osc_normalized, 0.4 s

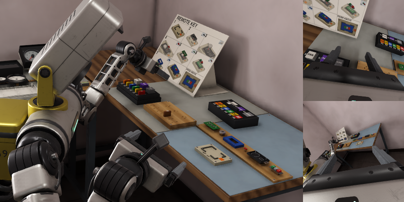R 327 -263 288, 38 91 -15, 83 -41 -37, 110. L 352 724 129, 68 47 -57, 57 -82 0, 76. Base. Camera 284 -1225 792, 2 93 -37, 100 1 7

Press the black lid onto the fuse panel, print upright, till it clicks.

[0.000, 0.000, 0.000, 0.000, 0.000, 0.000, -1.00, 0.530, -0.268, -0.020, 0.003, 0.008, -0.077, -0.38, 0.000, 0.000, 0.000]
